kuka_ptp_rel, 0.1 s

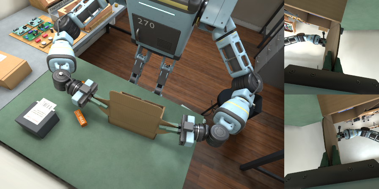R joints 78 29 -67 72 -37 51 -85, 571 -12 171, 1 99 -15, -100 1 3, 6. L joints 60 53 -45 82 145 -59 93, 547 230 169, 21 -97 -14, 98 22 -3, 4. Torso joints 452. Base. Camera 865 209 777, -56 -15 -82, -42 90 12

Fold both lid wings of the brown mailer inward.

R: PTP_REL {A1 -0.82, A2 2.37, A3 -1.45, A4 6.31, A5 -3.81, A6 -10.13, A7 5.04}
R: GRIP(7.7)
L: PTP_REL {A1 -5.08, A2 1.30, A3 3.44, A4 5.81, A5 -3.00, A6 8.73, A7 3.38}
L: GRIP(7.0)
